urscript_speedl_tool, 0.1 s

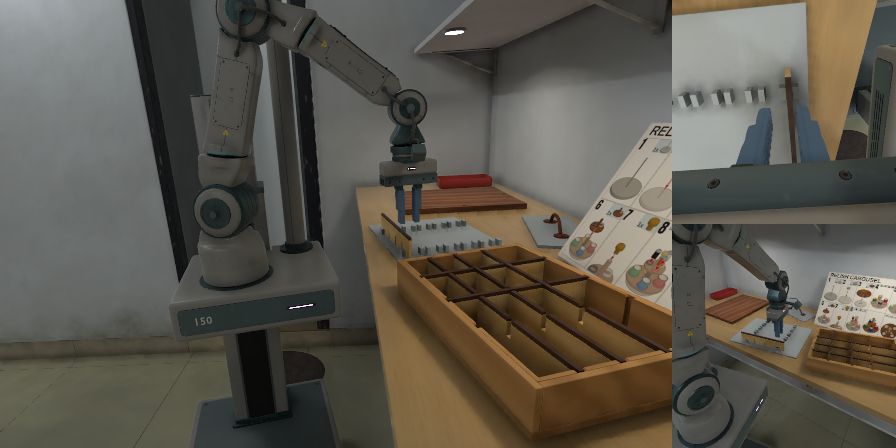R 143 216 790, 1 100 0, -99 1 -15, 21. Base. Camera 313, -2 27 96, 100 6 0

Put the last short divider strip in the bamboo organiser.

speedl(in_tool([-0.039, 0.019, 0.012, 0.00, 0.00, 0.00]), a=5)
rq_move(205)
set_base([0.000, 0.000, 0.00])
